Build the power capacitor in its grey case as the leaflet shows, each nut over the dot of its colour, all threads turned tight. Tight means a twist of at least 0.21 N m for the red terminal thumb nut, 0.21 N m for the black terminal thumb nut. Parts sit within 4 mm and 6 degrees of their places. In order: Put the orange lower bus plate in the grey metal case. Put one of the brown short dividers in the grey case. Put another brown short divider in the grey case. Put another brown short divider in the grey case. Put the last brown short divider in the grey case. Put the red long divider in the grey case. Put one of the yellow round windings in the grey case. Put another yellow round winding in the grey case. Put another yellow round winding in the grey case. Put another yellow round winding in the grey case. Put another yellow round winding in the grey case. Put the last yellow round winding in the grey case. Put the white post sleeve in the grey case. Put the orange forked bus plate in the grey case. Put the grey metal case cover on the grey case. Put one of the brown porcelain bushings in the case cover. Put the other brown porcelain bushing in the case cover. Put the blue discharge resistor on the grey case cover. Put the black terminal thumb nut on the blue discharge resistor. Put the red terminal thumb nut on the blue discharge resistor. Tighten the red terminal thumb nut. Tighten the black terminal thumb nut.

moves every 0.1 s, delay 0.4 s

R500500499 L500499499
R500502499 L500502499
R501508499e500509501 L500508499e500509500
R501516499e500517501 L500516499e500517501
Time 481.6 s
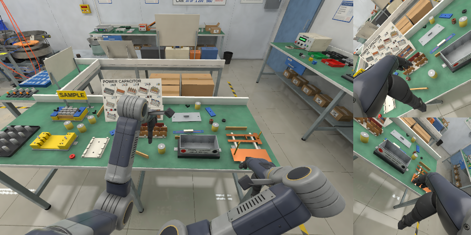C540 R561623314500600500504500600096t515488623i521606624m504606625r487607622l472604602e502612268 L475616367500600500496500400096t515512623i521394624m504394625r487393622l472396602e456623293 E502541

R500523499e500522498 L501523499e500522499
R500525499e499522495 L501525499e500523497
R500523499e500521497 L500522498e500521498
R500519498e500520500 L500518498e500519500
R500518498e500519501 L500517499e500519501
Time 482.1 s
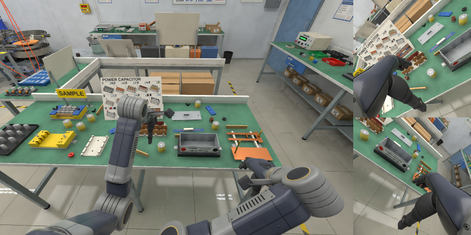C540 R561624314500600499504501600096t515488623i521606624m504606625r487607622l472604602e502612268 L475617367500600500496500400096t515512623i521394624m504394625r487393622l472396602e456623293 E502541

R500517499e500519502 L500517499e500519502
R500513500e501518507 L500513499e500517505
R500506499e501510507
hold
L501499499
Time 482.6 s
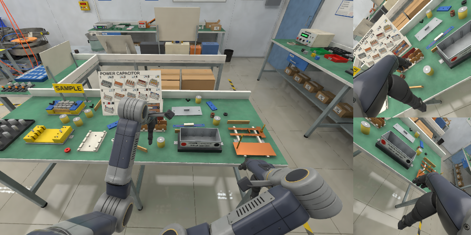C540 R561625314500600500504500600096t515488623i521606624m504606625r487607622l472604602e502611267 L475618367500600500496500400096t515512623i521394624m504394625r487393622l472396602e456622292 E502541

hold
hold
hold
B505500500
B515501500
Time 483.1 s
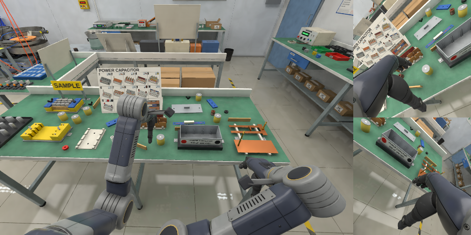C540 R561623314500600500504500600096t515488623i521606624m504606625r487607622l472604602e502612269 L476616367500600500496500400096t515512623i521394624m504394625r487393622l472396602e456622294 E502541

B526502500
B535502500
L499502503 B542502501
B548503501
B552503500
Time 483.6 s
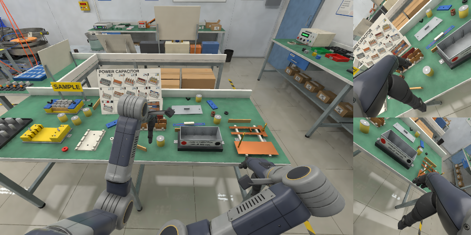C540 R561623315500600500504500600096t515488623i521606624m504606625r487607622l472604602e502612271 L476615368500600500496500400096t515512623i521394624m504394625r487393622l472396602e456623296 E502541

B553503500
B552503501
B549503501
B544502500
B537502500
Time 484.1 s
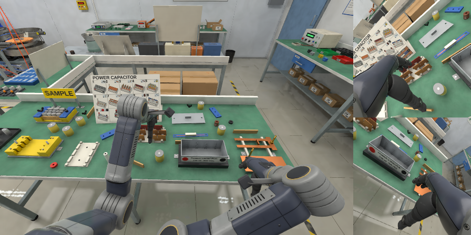C540 R561623314500600500504500600096t515488623i521606624m504606625r487607622l472604602e502612269 L475616367500600500496500400096t515512623i521394624m504394625r487393622l472396602e456623294 E502541

B529502501
B519501500
B509500500
hold
hold
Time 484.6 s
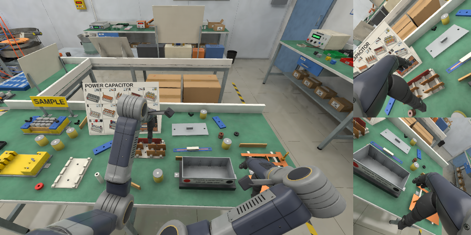C540 R561623313500600499504501600096t515488623i521606624m504606625r487607622l472604602e502612267 L475616367500600500496500400096t515512623i521394624m504394625r487393622l472396602e455623292 E502541

hold
hold
hold
hold
hold
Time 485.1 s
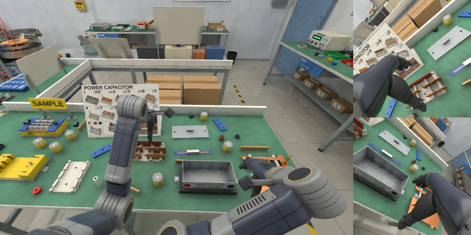C540 R561623313500600500504500600096t515488623i521606624m504606625r487607622l472604602e502612269 L475616367500600500496500400096t515512623i521394624m504394625r487393622l472396602e456623294 E502541

hold
hold
hold
E505511
E512528
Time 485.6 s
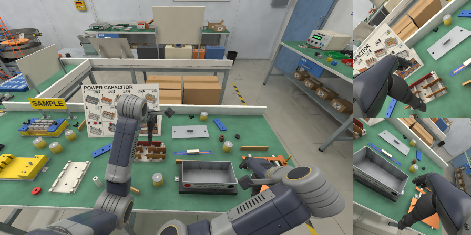C540 R561623314500600500504500600096t515488623i521606624m504606625r487607622l472604602e502612269 L475616367500600500496500400096t515512623i521394624m504394625r487393622l472396602e456623294 E502541

E517540
E515535
hold
hold
hold
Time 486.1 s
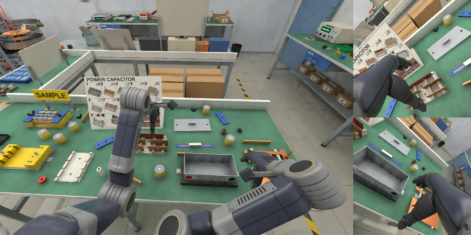C544 R563622312500600500507500600096t515488623i521606624m504606625r487607622l472604602e503611269 L479615369500600500493500400096t515512623i521394624m504394625r487393622l472396602e457622295 E504544

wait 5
Li501500500r500513502l500503502
Li502500500m501500500r501546492l502524507
Lm502500500r502561468l506556494
Li502500500r502551450l507562465
Lr501521456l505539454
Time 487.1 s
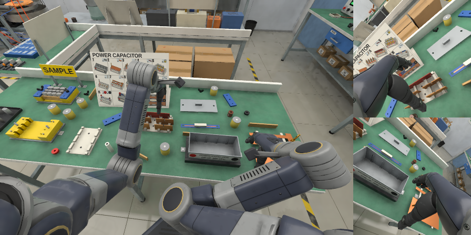C549 R566621311500600500511500599096t515488623i521606624m504606625r487607622l472604602e505609270 L485613370500600500489500401096t515512623i521394624m504394625r487393622l472396602e460620298 E506550

Lr501505475l502511463
Ll500500487
Lr501500496l501500498
Rm500497500 Lr500500498l501500498
Ri498500500m500480498r500487501l500497502 Lr500500498l501500498
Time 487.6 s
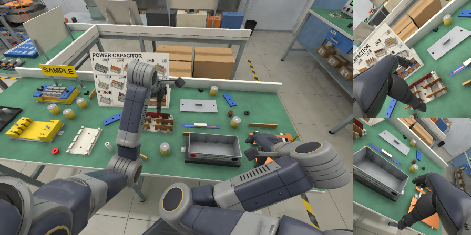C549 R566621311500600500511500599096t515488623i521606624m504606625r487607622l472604602e505609270 L485613370500600500489500401096t515512623i524395624m506394625r490460577l479462576e460620298 E506550

Ri496500500m501453483r500460494l502476507
Ri495500500m502444459r502439468l506444494 Ll500499499
Rm502459454r503448451l507438465
Ri498500500m501483466r502474452l505461454
Rr501495473l502489463
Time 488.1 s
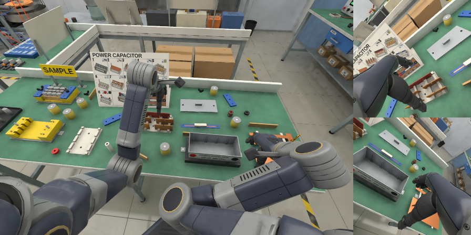C549 R566621311500600500511500599092t515488623i519606624m504584622r487591622l472598606e505609270 L485613370500600500489500401096t515512623i524395624m506394625r490460566l479462561e460620298 E506550

Rl500500487
Rt500501500i499498500l500501495
R506500500501500506500t500510501i499490501r500500499l500501498 L491498492500504500500
R513499502501500513500t500512501i500489501 L478496483500510500500
R517499503502500516500t500514500i500485495e527477557 L467496476500515500500
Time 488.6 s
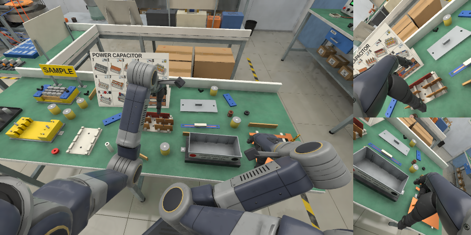C549 R566621311500600500511500599071t515488623i516605624m506543575r490540567l479538562e505609270 L485613370500600500489500401096t515512623i524395624m506394625r490460566l479461560e460620298 E506550

R518499503502500517500t500512494i500486489e524456563 L462495472500518500500
R515499503502501515500t500513487i501486483e523438558 L462495472500518500500
R512499502502500512500t500511484i501489487e524440545 L467495475500516500500
R511499501501500511500t501510487i502490493e528453533 L471496478499514500500
R511499501501500510500t501511494i501495499e529461525 L473496480499513500500e474500499
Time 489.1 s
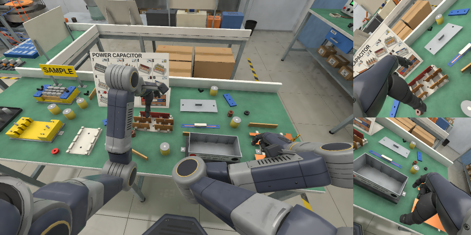C549 R572621312478597502511501599045t515504623i515586620m506543575r490540566l478539560e515598293 L472612361500600500469500405096t515512623i524395624m506394625r490460566l479461560e453623295 E506550

R510500501501500510500t500507497i500496498m501500499r500500499l501500499e530465519 L473496480500512500500e454498495
R510500501501500510500t500502499i500498500r501500500e531470515 L473496480500512500500e446496489
R510499501501500510500t500501499i500497500r500500501e531475511 L473496480499512500500e450494487
R511499502501500511500t501501500r500500501e534476509 L471496478499514500500e452491484
R514500502501500513500t501502500m500500501e541475507 L465496473499517500500e448488476
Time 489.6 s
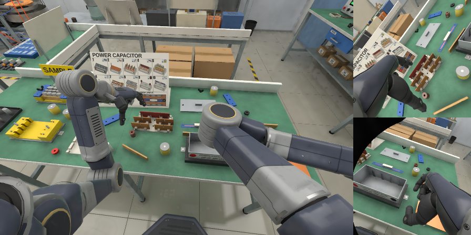C549 R577620314457590505511500599021t516521607i517572607m506543574r490540566l478539560e530572311 L455610349500600501444501417096t515512623i524395624m506394625r490460566l479461560e439624292 E506550

R516501503502501515500t501505499i501495498m499500500r500500499e548476504 L459494469499519499500e446484469
R517501503502501517500t500501500i500499500e551479500 L455493467500521499500e447479464
R517500503502500518500t500506499i501494498m500500498r500500498l500500499e551483496 L453494466500522500500e450475460
R516501503502500518500t500499501i500503501m500501500r500500501l500500501e549488492 L454498467499522500500e456472458
R515503502502500517500r500500501l500500501e547492489 L460503471499520500500e465472459
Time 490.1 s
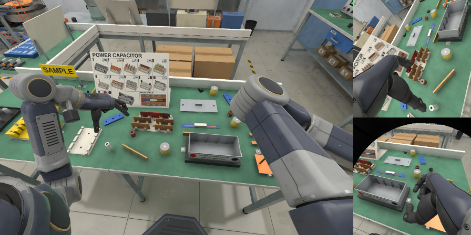C549 R583620316437577507512500599017t517524606i517568607m506543574r490540566l479539559e553559316 L437608336500600500422500437096t515512623i524395624m506394625r490460566l479461560e411619280 E506550

R514505502502500517500l500500501e545497487 L475511481500512500500e481483468
R513506502502501518500m500500501e543502485 L489517491e495496479
R512508502502501518500e540507483 L497512497e500500491
R511510502502500516500e536511483 Le499499498
R511516502501500510500e526515486
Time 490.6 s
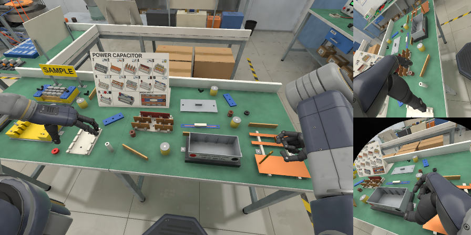C549 R591620318414551510511500599017t517525606i518569607m506544574r490540566l479539560e580553312 L416609321500600501405500468096t515512623i524395624m506394625r490460566l479461560e391607258 E506550

R511521502
R507525501
R503524500
R501515500501501500500
hold
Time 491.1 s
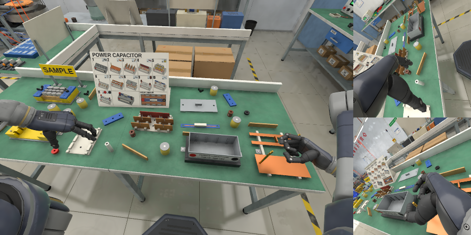C549 R597627320405529511511501599017t517524606i517570607m506544574r490540566l479539560e596559304 L415611320500600500405500468096t515512623i524395624m506394625r490460566l479461560e390607256 E506550

hold
hold
hold
hold
R500499498
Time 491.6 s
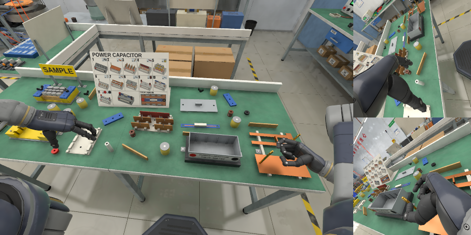C549 R598634320405529512512500599017t517524606i517570607m506544574r490540566l479539560e598566302 L415611320500600500405500468096t515512623i524395624m506394625r490460566l479461560e390607256 E506550

hold
hold
R500497499
R500486499
R500475500e495479504
R499475503499501498500e492476505
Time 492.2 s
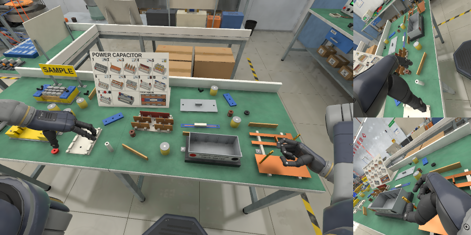C549 R598633320405529512512500599017t517524606i517570607m506544574r490540566l479539560e598565302 L415611320500600500405500468096t515512623i524395624m506394625r490460566l479461560e390607256 E506550

R498481506499504496500e489477506
R497486507499508492500e487477506
R497489508499511489500
R496492508499512487500
R496494509499512487500
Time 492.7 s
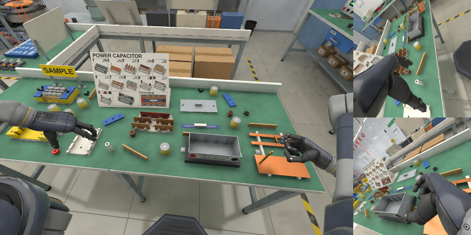C549 R597624322406532514515500599017t517524606i517570607m506544574r490540566l479539560e595556305 L415612320500600500405500468096t515512623i524395624m506394625r490460566l479461560e391607256 E506550

R496495510499513488500
R495495510499513488500
R495495510499513487500e467483507
R495495511498513487500e459488508
R495495511498512487500e455493507
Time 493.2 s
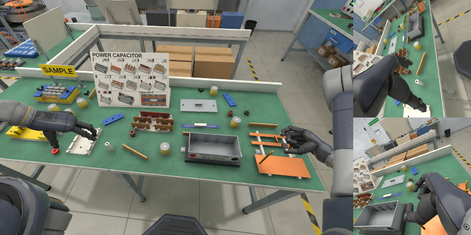C549 R596621327420551531535497594017t517524606i517570607m506544574r490540566l479539560e586545308 L415612320500600500405500468096t515512623i524395624m506394625r490460566l479461560e391607255 E506550

R495495510499511488500e456496505
R497497506500507493500e472498503
R500499501500503498500
hold
hold
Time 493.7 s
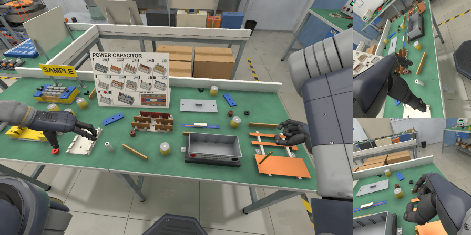C549 R595619334444569546555489583017t517524606i517570607m506544574r490540566l479539560e566537312 L415612320500600500405500468096t515512623i524395624m506394625r490460566l479461560e391607255 E506550

hold
hold
Re493509503
Re480525508
Re473537509
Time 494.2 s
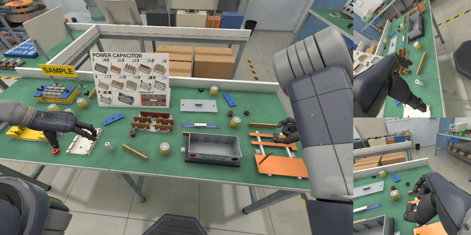C549 R594619335449571549558487580017t517524606i517570607m506544574r490540566l479539560e559537312 L415612320500600500405500468096t515512623i524395624m506394625r490460566l479461560e391607255 E506550

R500500499e471542507
Re475545503
Re477545500 Le500500501
Re480546496 L501499498
Re482546493
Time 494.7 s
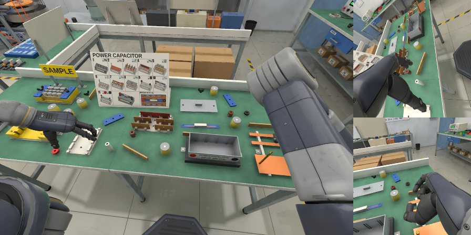C549 R594619335449571548558487581017t517524606i517570607m506544574r490540566l479539560e549551315 L415612320500600500405500468096t515512623i524395624m506394625r490460566l479461560e391607255 E506550

Re484546490
Re487546487
Re490545484
Re493544481
R501500499501500500500e495543478
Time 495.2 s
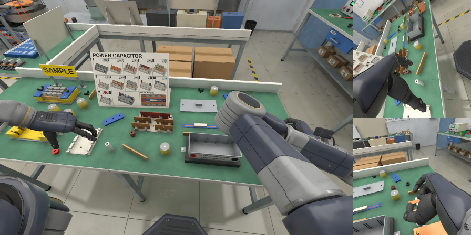C549 R594619335449571548558487581017t517524606i517570607m506544574r490540566l479539560e539571314 L415612320500600500405500468096t515512623i524395624m506394625r490460566l479461560e391607255 E506550

Re498542476
Re501540474
Re504539471
Re506537469
Re509534468
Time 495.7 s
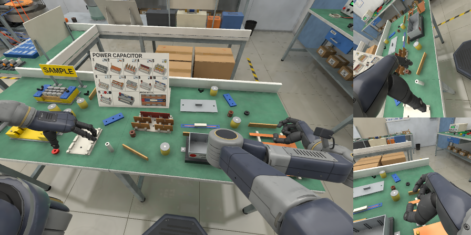C549 R594619335449571548558487581017t517524606i517570607m506544574r490540566l479539560e535601302 L415612320500600500405500468096t515512623i524395624m506394625r490460566l479461560e391607255 E506550

Re512532466
R501499499e514529465
Re516525465
Re517522466
Re518518468
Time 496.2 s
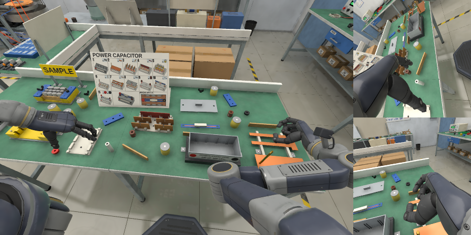C549 R594619335449571548558487581017t517524606i517570607m506544574r490540566l479539560e539620285 L415612320500600500405500468096t515512623i524395624m506394625r490460566l479461560e391607255 E506550

R500500499e514512475
Re506506488
hold
hold
hold
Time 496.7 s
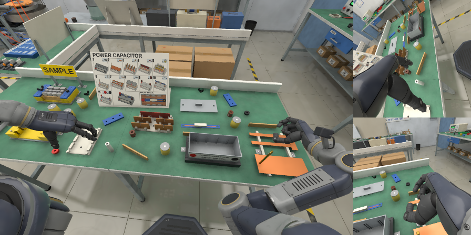C549 R594619335449571548558487581017t517524606i517570607m506544574r490540566l479539560e546630270 L415612320500600500405500468096t515512623i524395624m506394625r490460566l479461560e391607256 E506550

hold
R500499500501499500500
R500498502501498501500e504500501
R500496504502497501500e507500501
R499494505503496501500e508500501
R498493506504495501500e509500501
R498493506504494501500e512499501
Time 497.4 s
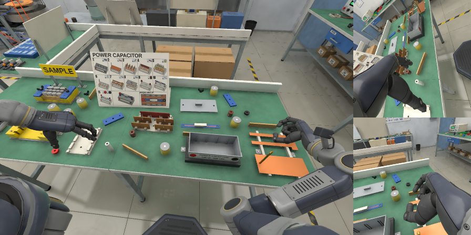C549 R594618336449571549557486581017t517524606i517570607m506544574r490540566l479539560e549631267 L415612320500600500405500468096t515512623i524395624m506394625r490460566l479461560e391607256 E506550

R498492507504493502500e514499501
R499492506504492502500e516499501
R499492505504491502500e518500500
R499493504503491502500e520500498
R499495503503491503500e520500496
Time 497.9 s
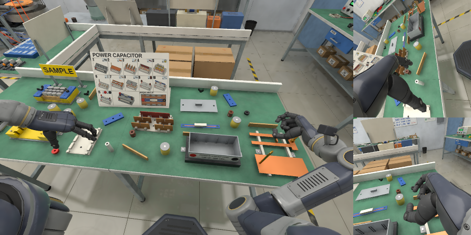C549 R593615339443567548550483585017t517524606i517570607m506544574r490540566l479539560e553631268 L415612320500600500405500468096t515512623i524395624m506394625r490460566l479461560e391607256 E506550

R500497501503491504500e521500494
R500498498502491504500e522499492
R501500496500491504500e522499490
R503503493499491505500e522498488
R504506491499492506500e521499486
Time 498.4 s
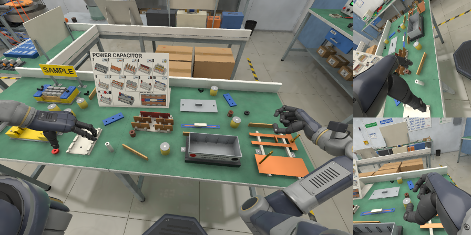C549 R591611342432561540535479591017t517524606i517570607m506544574r490540566l479539560e565631266 L415612320500600500405500468096t515512623i524395624m506394625r490460566l479461560e391607256 E506550

R505509489499492506500e519499484
R505510487498493507500e518498483 L500499499
R506511485497494507500e517498481
R506512484496495507500e515498481
R506513483496496508500e513498481
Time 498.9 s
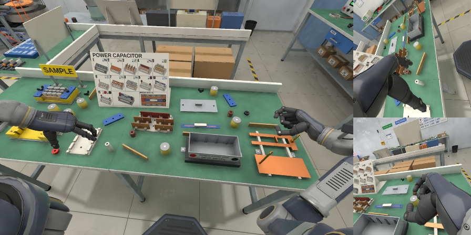C549 R592613339421554528521482596017t517524606i517570607m506544574r490540566l479539560e577631259 L415612320500600500405500468096t515512623i524395624m506394625r490460566l479461560e391607256 E506550

R506513483496497508500e510498481
R507512483496498508500e509498482
R506511484497499508500e507498484
R505510485497499507500e505499485
R504509486497499506500e504499488
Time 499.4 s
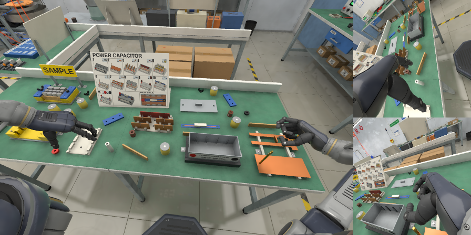C549 R595619330412544516513491599017t517524606i517570607m506544574r490540566l479539560e584630248 L415612320500600500405500468096t515512623i524395624m506394625r490460566l479461560e391607256 E506550

R504507488498500505500e504498490
R503505491499500504500e503498492
R502504494499500502500e502499495
R500502496499500501500
R500500498
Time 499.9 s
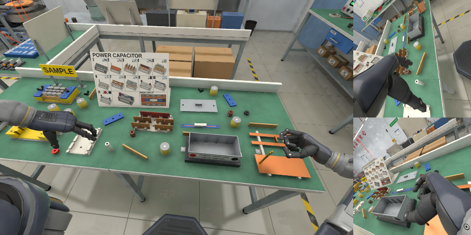C549 R597625322406532512512498599017t517524606i517570607m506544574r490540566l479539560e587629241 L415612321500600500405500468096t515512623i524395624m506394625r490460566l479461560e391607256 E506550

hold
hold
R500508499
R500517499500499500500
R500519500
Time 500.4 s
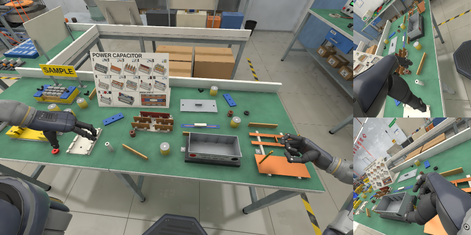C549 R598626320405529512513500599017t517524606i517570607m506544574r490540566l479539560e587629239 L415612321500600500405500468096t515512623i524395624m506394625r490460566l479461560e391607256 E506550

R500515500
R500509499
hold
hold
hold
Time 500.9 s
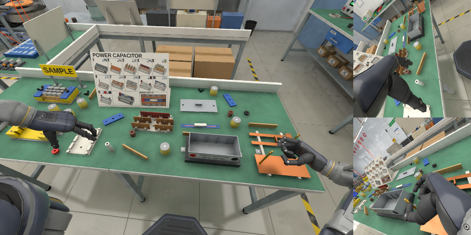C549 R598633320405529511512500599017t517524606i517570607m506544574r490540566l479539560e586629240 L415612321500600500405500468096t515512623i524395624m506394625r490460566l479461560e391607256 E506550

R496500500t500505500i500495500
R491502500
R488503500
R489502500501501500500i500495500
R490502501t500501500
R491502500t500501500i500495500
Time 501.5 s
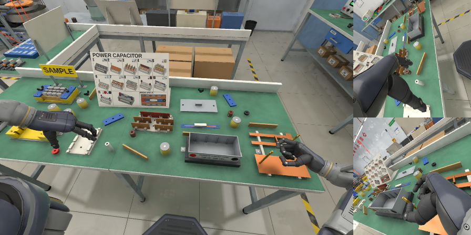C549 R597634320405529511512500599014t517526607i517567607m506544574r490540566l479539560e584630240 L415612321500600500405500468096t515512623i524395624m506394625r490460566l479461560e391607256 E506550

R494502500t500503500i500495500
R498500499t500504500i500495500
Rt500504500i500495500
Rt500503500i500495500
Rt500503500i500495500
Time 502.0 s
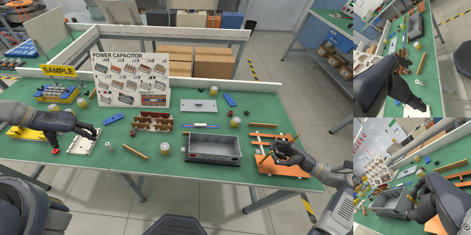C549 R591636321405529512513499599007t517530607i518561608m506544574r490540566l479539560e579632239 L415612321500600500405500468096t515512623i524395624m506394625r490460566l479461560e391607256 E506550

Rt500503500i501495500
Rt500503500i500500499
Rt501500498i501497498
Rt501504496i501494496m500500498r500500498l500500498
Rt501508494i502490494m500500497r500500497l501500497
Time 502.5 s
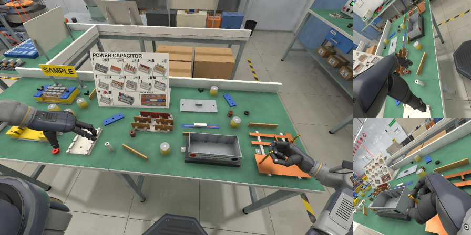C549 R591636321405529512513499599000t517535607i519555609m506544574r490540566l479539560e579632239 L415612321500600500405500468096t515512623i524395624m506394625r490460566l479461560e391607256 E506550

Rt501510495i502490494m500500497
Ri502490494m500500497r500500497l501501497
Rm500500497r500500497
Rt501510495m500500497l500500498
R501499499500500501500m500500497r500500497l500500498
R507491498501500507500
R515482498502500513500i502490494m500500497r500500497l500501498
